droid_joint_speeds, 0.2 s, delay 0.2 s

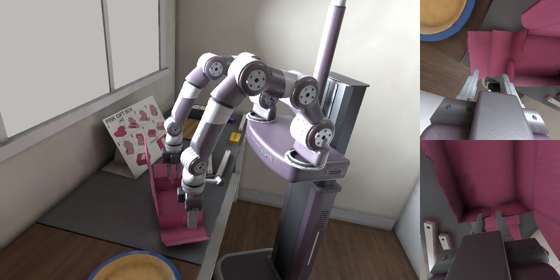R joints -11 38 40 77 5 25 -84, 457 -106 875, -1 3 -100, 100 2 -1, 27. L joints 5 34 29 95 13 24 -22, 435 205 917, -1 -9 -100, -8 -99 9, 51. Torso joints 781. Base. Camera 570 876 1529, -23 -87 -44, -97 23 7

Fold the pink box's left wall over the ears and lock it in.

[0.00, 0.00, 0.00, 0.00, 0.00, 0.00, 0.00, 0.70, 0.41, 0.43, -0.02, -0.44, 0.23, 0.16, -0.57, 1.00, 0.000, 0.000, 0.000, 0.00]
